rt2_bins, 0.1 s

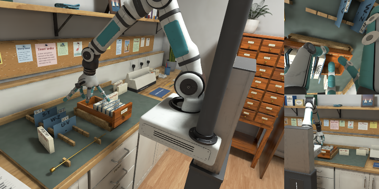R 571 88 985, 16 -2 -99, 78 -61 14, 33, tips 0 -25 146, 109 -36 132, 14 20 147, -15 20 147, -111 -36 131. Base. Camera -109 714 1410, 44 -81 -39, -85 -51 10

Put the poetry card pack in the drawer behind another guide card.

0 128 148 124 134 131 105 202 128 128 128 128 128 128 128 128 128 128 128 128 128 128 128 128 128 128
